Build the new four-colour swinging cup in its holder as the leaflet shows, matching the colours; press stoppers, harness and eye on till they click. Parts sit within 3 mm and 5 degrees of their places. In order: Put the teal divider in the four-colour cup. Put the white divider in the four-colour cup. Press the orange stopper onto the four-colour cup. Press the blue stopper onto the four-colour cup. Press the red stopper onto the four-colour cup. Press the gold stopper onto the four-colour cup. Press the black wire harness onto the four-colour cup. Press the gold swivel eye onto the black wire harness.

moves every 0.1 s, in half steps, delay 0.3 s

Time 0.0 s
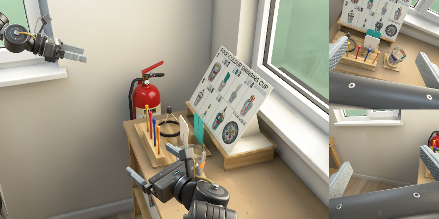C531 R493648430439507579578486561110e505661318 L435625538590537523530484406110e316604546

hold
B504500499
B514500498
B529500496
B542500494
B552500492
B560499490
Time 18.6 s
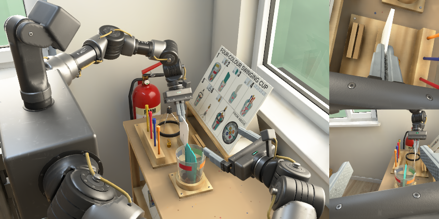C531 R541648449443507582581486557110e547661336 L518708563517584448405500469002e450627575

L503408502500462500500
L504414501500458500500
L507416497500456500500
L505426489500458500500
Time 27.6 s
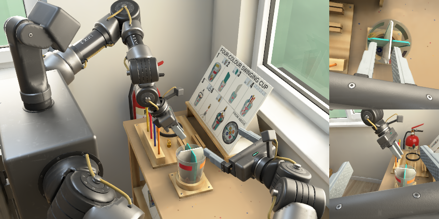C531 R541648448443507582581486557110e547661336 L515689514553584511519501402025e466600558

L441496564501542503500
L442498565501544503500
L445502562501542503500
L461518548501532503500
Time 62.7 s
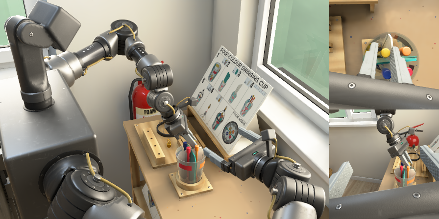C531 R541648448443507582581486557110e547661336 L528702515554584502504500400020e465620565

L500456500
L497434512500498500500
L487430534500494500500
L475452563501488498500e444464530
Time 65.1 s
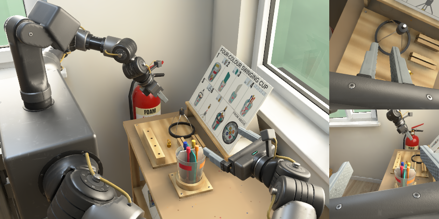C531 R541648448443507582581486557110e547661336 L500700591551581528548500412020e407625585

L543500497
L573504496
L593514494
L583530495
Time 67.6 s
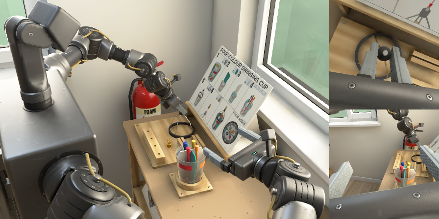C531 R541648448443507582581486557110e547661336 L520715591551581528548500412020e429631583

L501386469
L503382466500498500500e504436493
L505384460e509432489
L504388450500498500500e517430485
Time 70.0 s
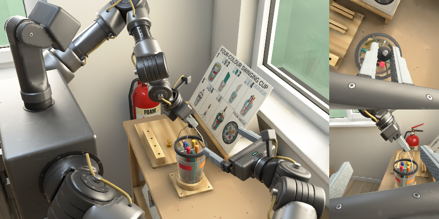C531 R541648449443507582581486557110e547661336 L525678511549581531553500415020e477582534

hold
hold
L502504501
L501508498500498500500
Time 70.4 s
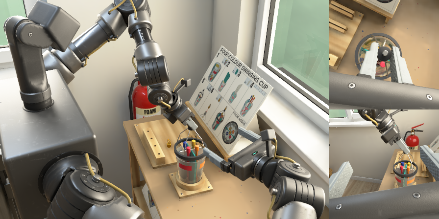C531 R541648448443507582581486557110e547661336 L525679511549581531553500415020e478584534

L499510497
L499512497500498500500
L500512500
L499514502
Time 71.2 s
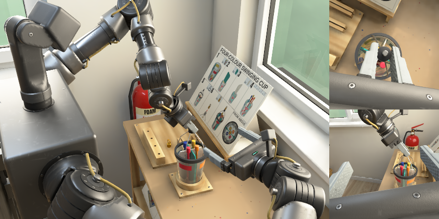C531 R541648448443507582581486557110e547661336 L525683511549581531554500416020e480586533

L500514500
L500518500
L500522500
L502528501
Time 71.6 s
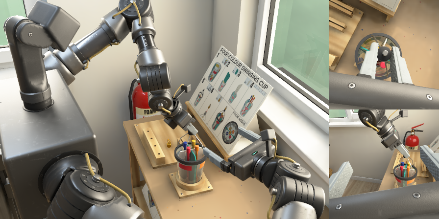C531 R541648448443507582581486557110e547661336 L525684511549581532554500416020e481588533

L502532501
L502502501499500502500
hold
hold
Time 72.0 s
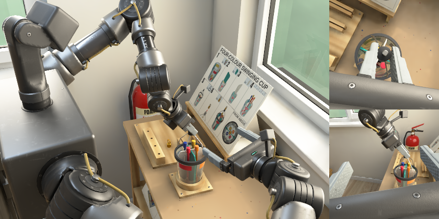C531 R540648448443507582581486557110e547661336 L525685511550580532554500416020e482588532

hold
hold
hold
L500502500499500502514
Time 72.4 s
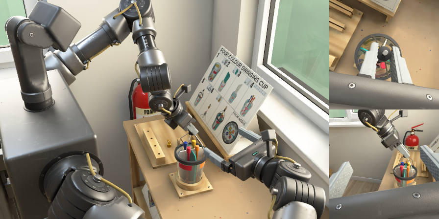C531 R541648448443507582581486557110e547661336 L526684511549581532554500416020e481588533

hold
hold
L500500500499500502500
hold
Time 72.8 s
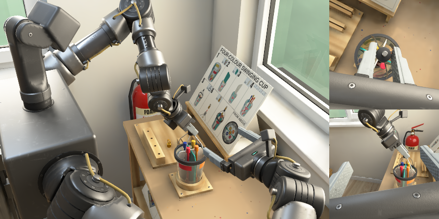C531 R541648448443507582581486557110e547661336 L525685511549581532554500416032e482588533

L498480499
L499452502
L489438519500504500500
L475450548499508502500
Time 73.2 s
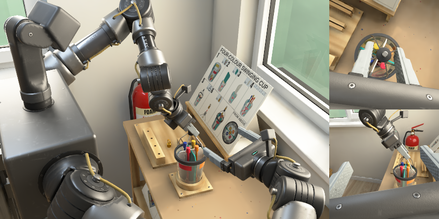C531 R541648448443507582581486557110e547661336 L526685511549582531554500416034e481588533

L459476579499514502500
L451498599498518503500e400518621
L449520605498520503500
L450536601498520503500
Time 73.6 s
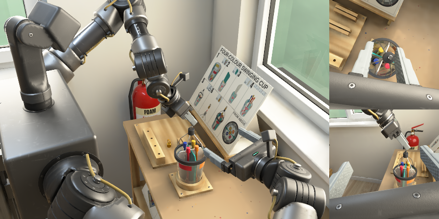C531 R541648448443507582581486557110e547661336 L523675516549582530551500414034e474582539

L452558590499520504500
L458572580499520504500
L462586571499520504500e403600577
L467596567499520502500e406600562
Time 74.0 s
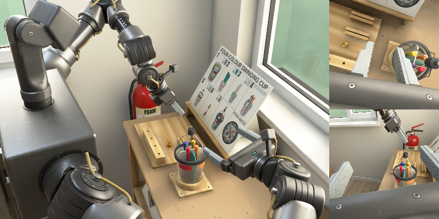C531 R541648449443507582581486557110e547661336 L513679535551583522539500408034e454589563

L468600563499520502500
L469600561498520503500
L469598557499518502500
L473600552499514502500
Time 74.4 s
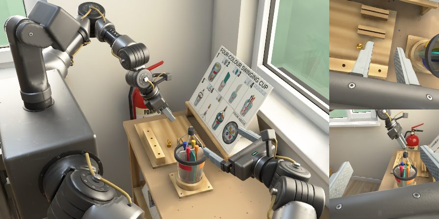C531 R541648448443507582581486557110e547661336 L506696549551585515527500404034e435607578

L479588539500508500500e456570512
L487570527500504500500
L493542514
hold
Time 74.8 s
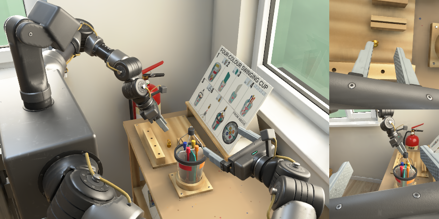C531 R541648448443507582581486557110e547661336 L501715560551586509517500401034e420624584

hold
hold
hold
L512522501500500500493
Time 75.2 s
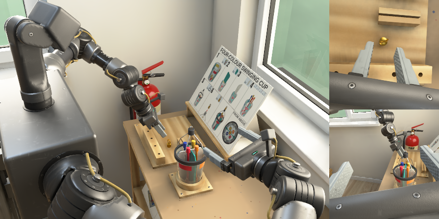C531 R541648449443507582581486557110e547661336 L499723562551586508516500401034e417631585

L522542503
L527552503
L525548502
L518540502
L513534502
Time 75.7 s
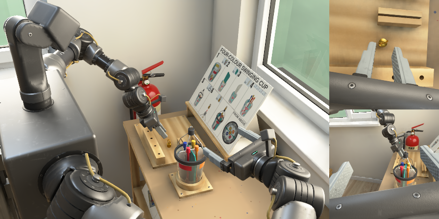C531 R540648448443507582581486557110e547661336 L501726562551586508516500401027e419633584

L511528502
L509528501
hold
L503508499
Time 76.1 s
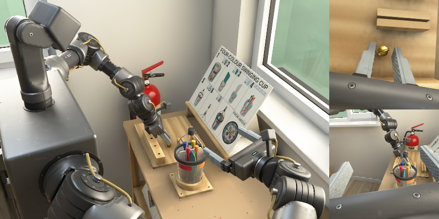C531 R541648448443507582581486557110e547661336 L505734563551586508516500401027e424638583

hold
hold
hold
L500500500500500500473
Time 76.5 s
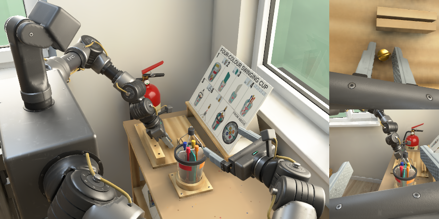C531 R541648449443507582581486557110e547661336 L506738563551586508516500401027e426640583

hold
hold
hold
hold
hold
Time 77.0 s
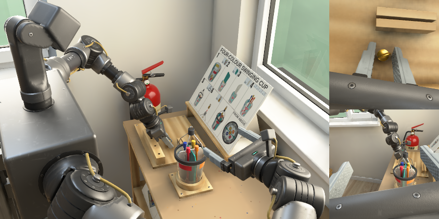C531 R541648448443507582581486557110e547661336 L506738563551586508516500401026e426640583

L500482500
L500452500
L499418497500502500500e484450506
L501398491500506500500e484436506
L503388485500510500500
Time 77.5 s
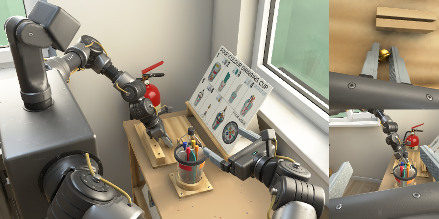C531 R541648448443507582581486557110e547661336 L506737563551586508516500401017e426640583

L507384483499510502500
L507382483499510502500
L507382483499510502500
L506384480502512501500
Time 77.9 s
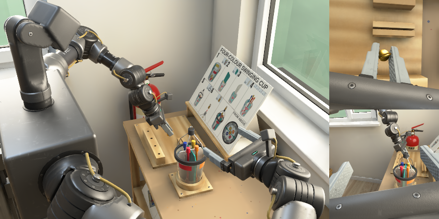C531 R541648448443507582581486557110e547661336 L507720562552585506512500401017e422630584

L508382477502512501500e496432492
L512386465500512500500e506430487
L519394450499512502500
L527410431499514502500
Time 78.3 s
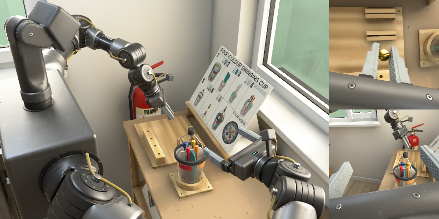C531 R541648449443507582581486557110e547661336 L508698558552586503506500400017e420619584

L532428416502514501500
L537450402500514500500
L539470391500512500500e583454462
L540484390500512500500e589460456
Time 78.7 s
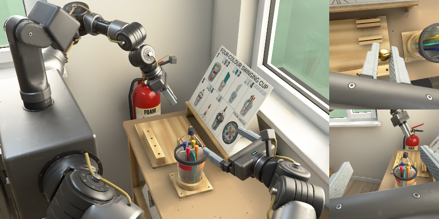C531 R541648448443507582581486557110e547661336 L511677550552586498497500400017e423606581

L541492388500512500500e594464450
L539500394500512500500
L536506403498510499500
L526516428498508499500
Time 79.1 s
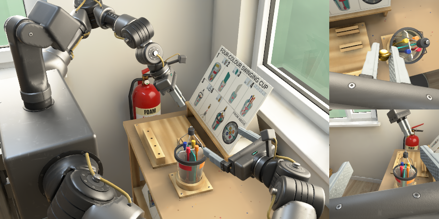C531 R541648449443507582581486557110e547661336 L518670530551586495489500401017e438597574

L513528458
L504530483
hold
hold
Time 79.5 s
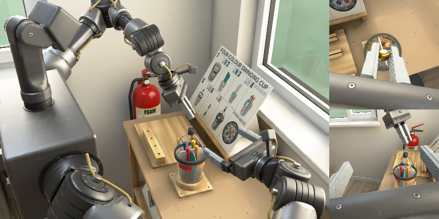C531 R541648448443507582581486557110e547661336 L525671512551586491482500402017e454594565

hold
hold
hold
hold
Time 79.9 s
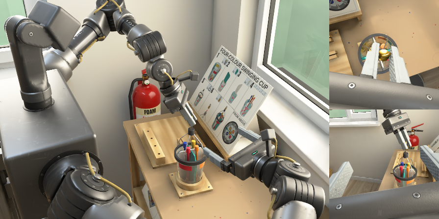C531 R541648449443507582581486557110e547661336 L526675510551586490482500402017e457597564

L500502500
L500506500
L501510498
L501510498
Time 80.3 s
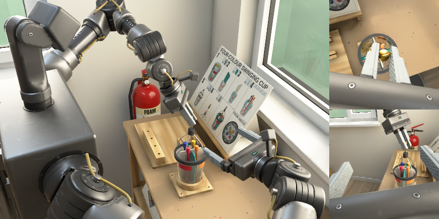C531 R541648448443507582581486557110e547661336 L526675509551586490482500402017e457597564

L500512500
L500512500
L497514501
L498512499
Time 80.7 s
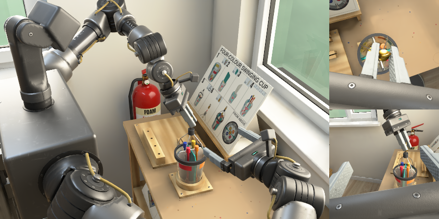C531 R541648448443507582581486557110e547661336 L526677509551586490482500402017e458598564

L500514500
L500512500
L500516500
L500520500
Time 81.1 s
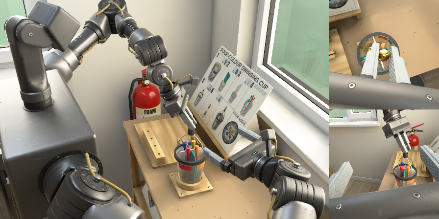C531 R541648448443507582581486557110e547661336 L526679509551586490482500402017e458600564

L500524500
L500528500
L499534502
L502502501501500503500
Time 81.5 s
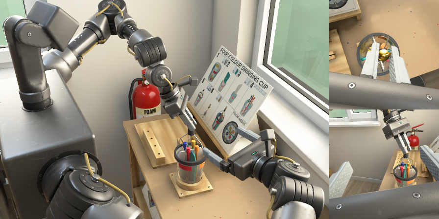C531 R540648448443507582581486557110e547661336 L526680509552585491482500402017e459601565

hold
hold
hold
L497500501500500500500
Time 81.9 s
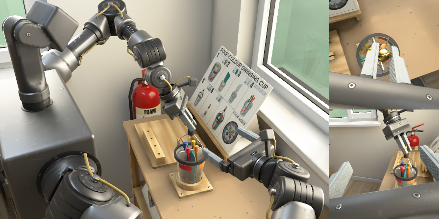C531 R540648448443507582581486557110e547661336 L525680509553585491482501402017e458601565

hold
L499500502499500502533
hold
hold
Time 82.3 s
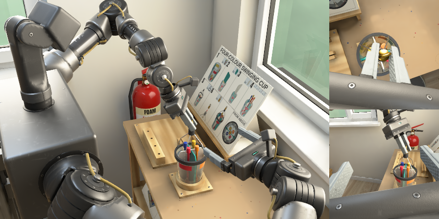C531 R541648448443507582581486557110e547661336 L526680509551585491482500402017e459601564

hold
L498498499
L490482501
L481460504
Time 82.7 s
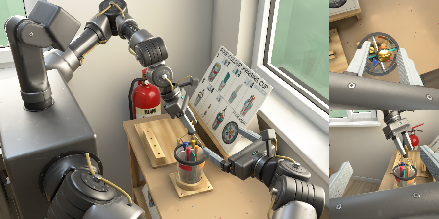C531 R541648448443507582581486557110e547661336 L526680509551586490482500402049e459601565

L469434506
L460422507
L457418507e446440502
L457426507
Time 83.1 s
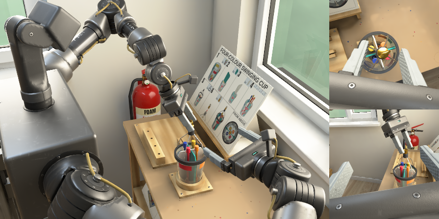C531 R541648448443507582581486557110e547661336 L525677510551586490482500402050e457598565

L465440506
L475456505
L485474504
hold
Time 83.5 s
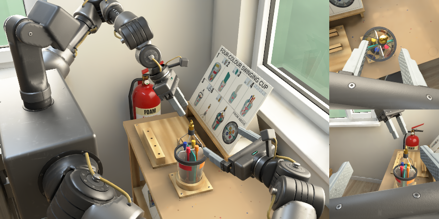C531 R541648448443507582581486557110e547661336 L517662511551585491482500402050e447588566

hold
hold
hold
hold
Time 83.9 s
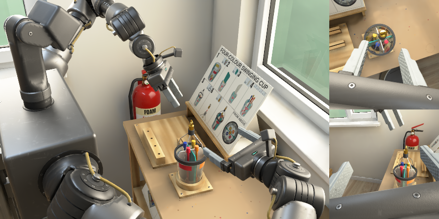C531 R541648448443507582581486557110e547661336 L513656512551585491482500402050e442585566

hold
hold
hold
hold
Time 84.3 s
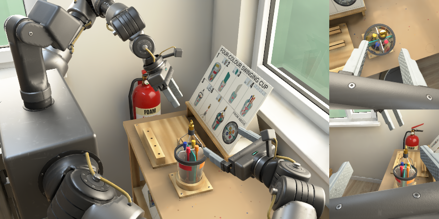C531 R541648448443507582581486557110e547661336 L513656512551586491482500402050e442585566

hold
hold
hold
